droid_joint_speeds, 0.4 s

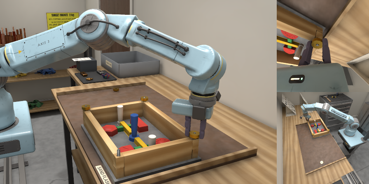R joints 28 64 -31 51 5 85 61, 595 -436 99, 1 0 -100, 66 -75 0, 27. Torso joints 519. Base. Camera 161 -979 445, 39 86 -32, 91 -41 1

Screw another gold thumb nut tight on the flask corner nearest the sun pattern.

[-0.15, 0.06, -0.49, 0.12, 0.41, 0.10, 1.82, 0.67, 0.000, 0.000, 0.000, 0.000]
